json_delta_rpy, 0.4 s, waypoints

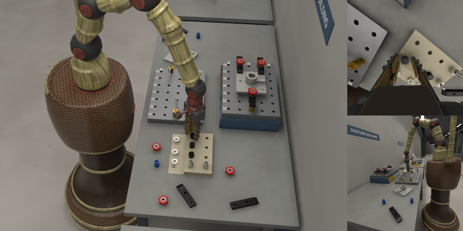R 488 -145 50, -1 1 -100, 60 -80 -1, 37. Base. Camera 494 -1280 1427, -5 67 -74, 100 8 0

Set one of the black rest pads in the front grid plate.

{"arm": {"position": {"x": -0.9, "y": -0.2, "z": -2.5}, "rotation": {"roll": 0.0, "pitch": -0.1, "yaw": 0.0}}, "base": {"forward": 0.1, "left": -0.2, "turn_left": 0.0}}
